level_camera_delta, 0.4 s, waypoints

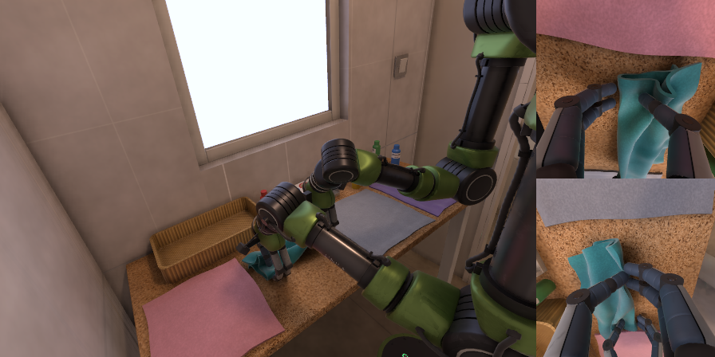R 82 459 561, 0 100 0, 53 0 -85, 0, tips 0 -4 141, 12 6 144, -12 6 144. L -51 497 476, -1 100 1, -53 -1 85, 30, tips 0 27 145, 12 -21 146, -12 -21 146. Base. Camera 517, -6 45 89, 99 13 0

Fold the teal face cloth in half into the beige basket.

R499500499t500515491i500485493m500485493 L504502494499500499470t500473489i500519493m500519493 B500500500
